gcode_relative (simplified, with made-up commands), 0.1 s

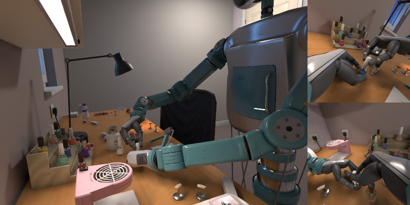R 573 -97 63, -18 72 -68, 97 25 1, 2, tips 21 33 124, 16 55 124, 7 45 63. L 570 -85 18, -15 -87 -47, -99 17 0, 12, tips 18 -27 124, 16 -64 124, 7 -45 63. Camera 668 566 339, -25 -95 -17, -96 26 -5

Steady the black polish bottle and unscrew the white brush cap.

T1 G91 G1 X0.0 Y0.0 Z0.0 A-0.1 B-0.2 C3.5 S0.0
T2 G91 G1 X0.0 Y0.0 Z0.0 A0.0 B0.0 C0.0 S0.0
